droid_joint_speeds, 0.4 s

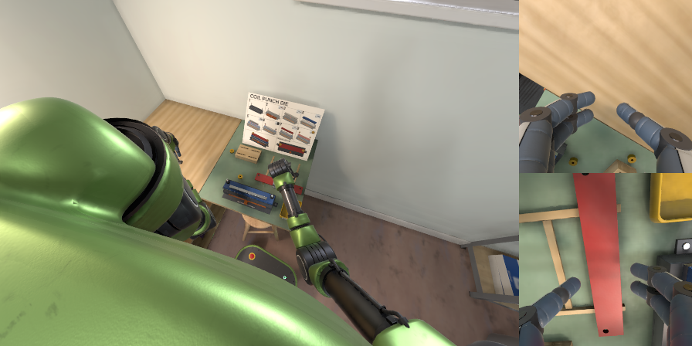R joints -45 21 74 -25 -63 -139, 510 158 55, 0 0 -100, -99 -17 0, 58, tips 0 -38 145, 12 37 147, -12 37 147. L joints 64 8 109 16 -80 159, 319 637 157, 0 0 -100, 77 64 0, 25, tips 0 22 146, 12 -20 146, -12 -21 147. Torso joints 683. Base. Head 30 60. Camera 91 36 872, 43 25 -87, 50 -87 0

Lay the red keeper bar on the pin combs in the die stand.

[0.01, 0.03, -0.23, -0.05, 0.18, 0.09, 0.54, 0.000, 0.000, 0.000, 0.000, 0.000, 0.000, 0.000, 0.000, 0.000, 0.00, 0.00, 0.00, 0.00, 0.00, 0.00, 0.80, 0.000, 0.000, 0.000, 0.000, 0.000, 0.000, 0.000, 0.000, 0.000, 0.000, 0.000, 0.000, 0.000, 0.00, 0.00]
